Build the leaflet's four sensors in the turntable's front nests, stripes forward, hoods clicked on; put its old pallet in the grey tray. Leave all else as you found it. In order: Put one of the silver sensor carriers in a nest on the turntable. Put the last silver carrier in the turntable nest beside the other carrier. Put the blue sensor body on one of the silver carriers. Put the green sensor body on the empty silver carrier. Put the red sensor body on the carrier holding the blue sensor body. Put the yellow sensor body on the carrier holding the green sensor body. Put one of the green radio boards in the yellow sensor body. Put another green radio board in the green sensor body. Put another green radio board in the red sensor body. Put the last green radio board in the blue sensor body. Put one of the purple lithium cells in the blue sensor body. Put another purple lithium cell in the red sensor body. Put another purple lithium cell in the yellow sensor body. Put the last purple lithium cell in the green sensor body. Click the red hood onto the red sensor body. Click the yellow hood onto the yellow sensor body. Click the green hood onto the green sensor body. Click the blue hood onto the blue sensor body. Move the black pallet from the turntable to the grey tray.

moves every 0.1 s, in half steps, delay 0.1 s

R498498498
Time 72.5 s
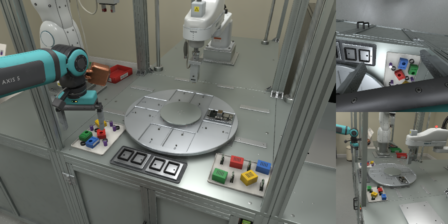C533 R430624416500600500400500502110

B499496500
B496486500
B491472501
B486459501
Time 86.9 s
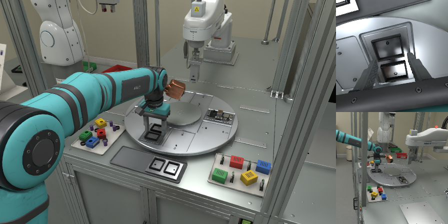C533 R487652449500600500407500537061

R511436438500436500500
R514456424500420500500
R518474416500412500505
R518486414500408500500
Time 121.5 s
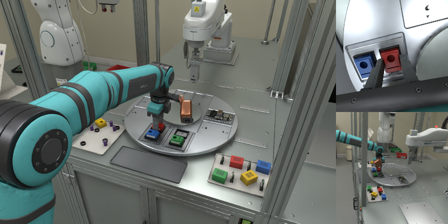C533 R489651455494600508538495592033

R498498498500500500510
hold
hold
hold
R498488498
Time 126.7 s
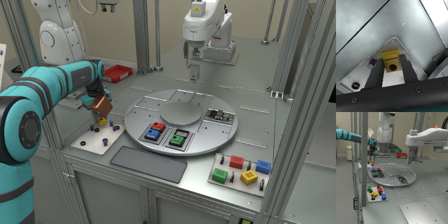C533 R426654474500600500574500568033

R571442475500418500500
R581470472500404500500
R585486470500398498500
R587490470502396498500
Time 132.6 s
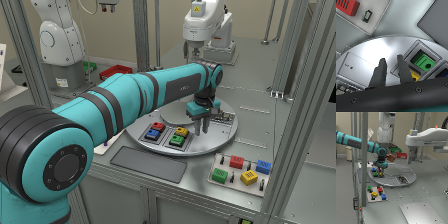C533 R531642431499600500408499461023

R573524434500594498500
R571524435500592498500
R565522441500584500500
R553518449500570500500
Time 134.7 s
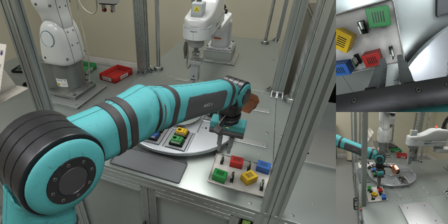C533 R548649416500600500407499537023

R498550498
R498532498
hold
hold
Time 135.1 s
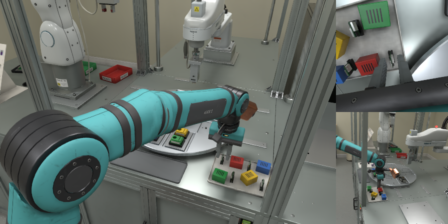C533 R548657416500600500407499537023

R498500498500500498477
hold
hold
R498496498500500500500
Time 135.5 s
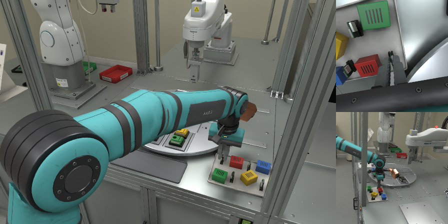C533 R548658416500600500407500537008

hold
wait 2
R498478500
R494458502
R472430521
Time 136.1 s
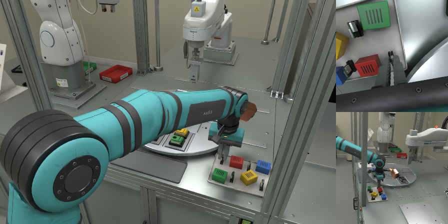C533 R548657416500600500407500537008

R447414543
R412420574500502500500
R386438596
R370456613500504500500
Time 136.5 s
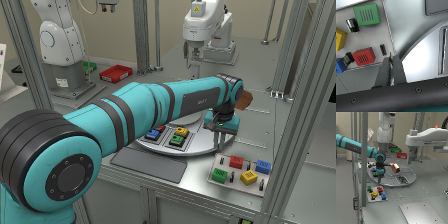C533 R542647421500600500407500537008

R364468617
R380474605
R400480582
R435486553502502502500
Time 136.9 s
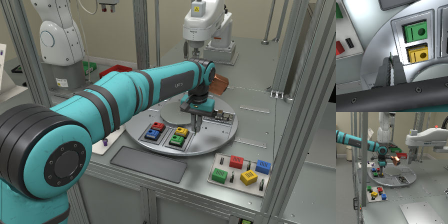C533 R523641438501600499408501539008

hold
hold
hold
hold
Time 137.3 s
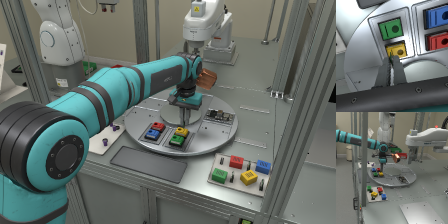C533 R515640445500600500408500539008

hold
hold
R498500496496500500500
R498506496492500502500
R498510494488500504500
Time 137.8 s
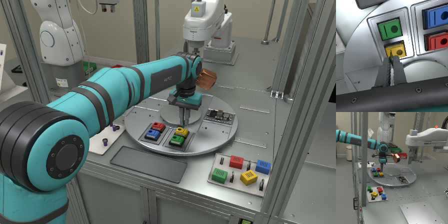C533 R515640445500600500408500539008

R498514494486500506500
R498512494486500506500
R498512492486500506500
R498510496
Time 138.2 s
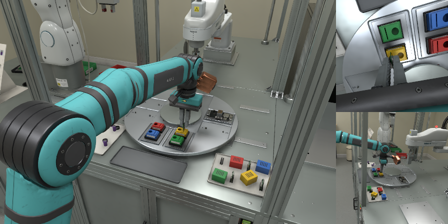C533 R515642444497600493408500539008

R498506502
R498502506
R496498508498500500500
R498498508
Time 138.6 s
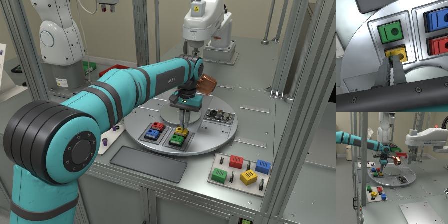C533 R515644445495599489408500539008

R500500506
R502502504502500500500
R500502500504500500500
R500504498510500498500
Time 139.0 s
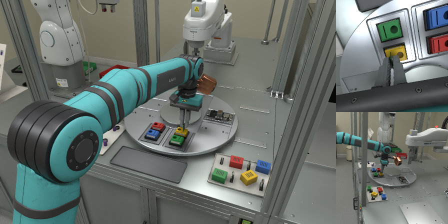C533 R515644446495599489408500539008

R498502494516500494500
R496504494516500492500
R496506494514500494500
R496510496510500496500
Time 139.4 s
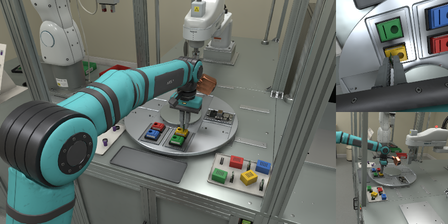C533 R515645445498600496408500539008

R498512498508500498500
R498508498506500498500
hold
hold
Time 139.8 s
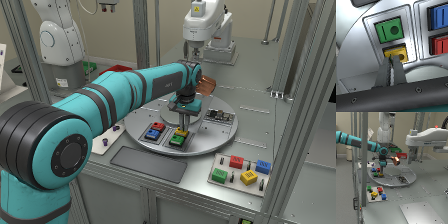C533 R515647445499600500408500539008

hold
R498500498500500500511
hold
hold
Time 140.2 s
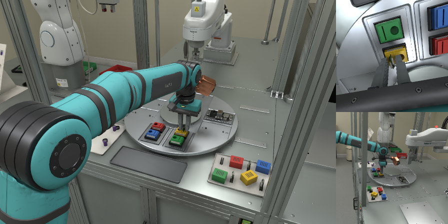C533 R515647445500600500408500539019

R498496498
hold
R500478498
R502452496
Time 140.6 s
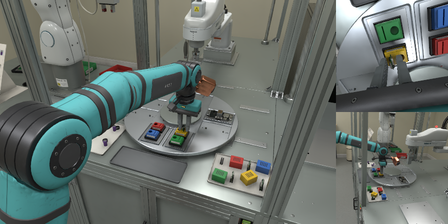C533 R515647445500600500408500539019

R526440479
R559444455
R595470430
R616496416500498500495
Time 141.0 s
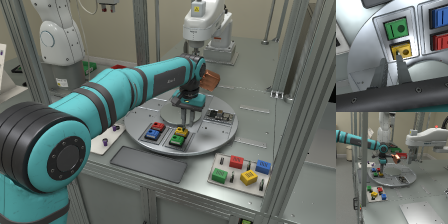C533 R520640442500600500408500539019

R628514409
R630522405
R632526403500498498500
R632526403
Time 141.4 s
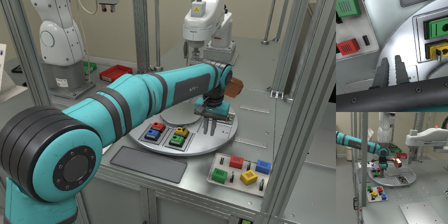C533 R539642429499600500408499538014

R632526403500498498500
R630526405
R616524416
R595518430500498498500
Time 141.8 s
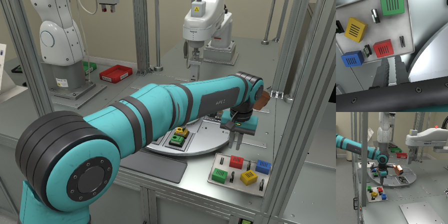C533 R560646414499600501407499538014

R563512453
R535504473
R514500488
hold
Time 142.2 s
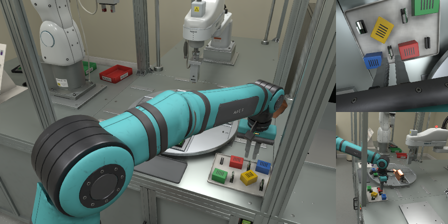C533 R570648407500600501407499537014

hold
hold
R498520498
R498540498
R498554498
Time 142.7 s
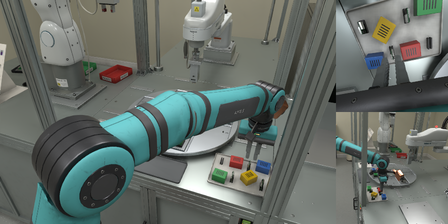C533 R570650407500600500407500537014

R498550498
R498532498
hold
hold
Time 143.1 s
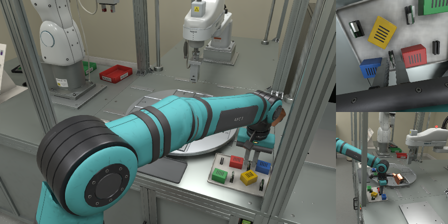C533 R570657407500600500407500537014

R498498498500498500486
hold
hold
hold
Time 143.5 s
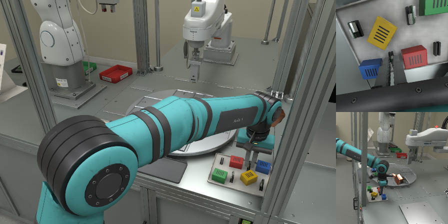C533 R570658407500600500407500536008

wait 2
R498480498
R494462500
R474436509
R448422519500502500500
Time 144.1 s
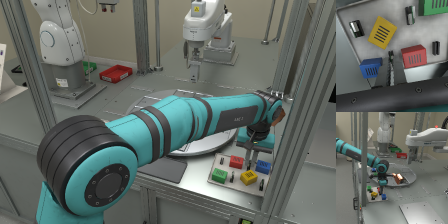C533 R570656407500600500407500536008

R411426536
R379442551
R355460561500502500500
R343472565
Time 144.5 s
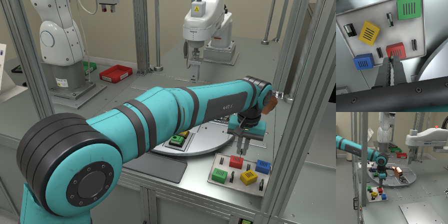C533 R560646411500600500407500537008

R339478565
R339480565500502500500
R339482565500504502500
R345482563
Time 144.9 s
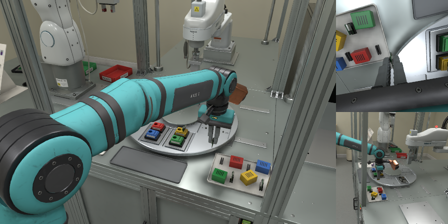C533 R536642421501600500407501538008

R365484555
R393488542
R431490525
R462494513
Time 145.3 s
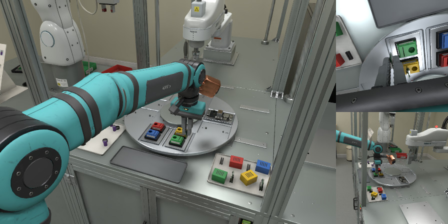C533 R515640430500600500408501539008

R484496504
hold
hold
hold
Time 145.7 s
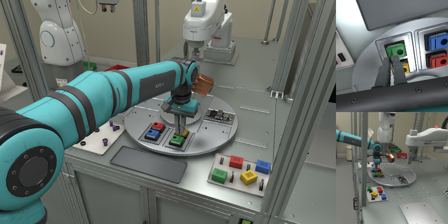C533 R510640432500600500408500539008

hold
R498502496496500500500
R498506496492500502500
R496510494490500504500
R496512494488500504500
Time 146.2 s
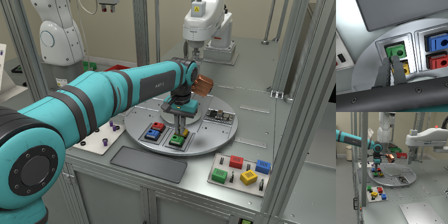C533 R510640432499600498408500539008

R496512492488500504500
R496512492486500504500
R498512496488500504500
R498508500
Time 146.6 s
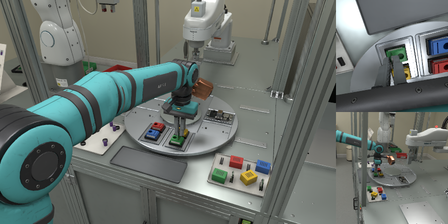C533 R510643431497600491408500539008

R498504506
R496498508
R498498508
R500498506
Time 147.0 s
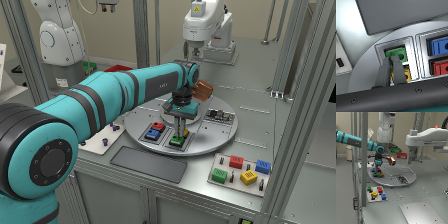C533 R510644432496599488408501539008

R502500504502502500500
R500502502504502500500
R500504498508500498500
R498504496514500494500
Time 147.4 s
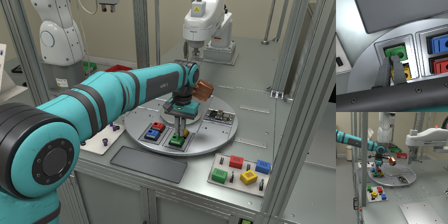C533 R510644433496599489408500540008

R496504494518500494500
R496506494516500494500
R496508496512500496500
R498512498508500496500
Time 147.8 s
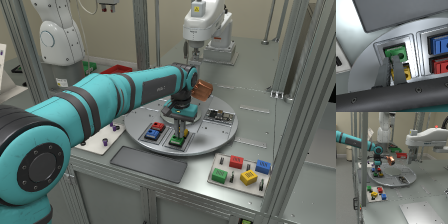C533 R510645432499600497408500539008

R498510498506500498500
hold
hold
hold
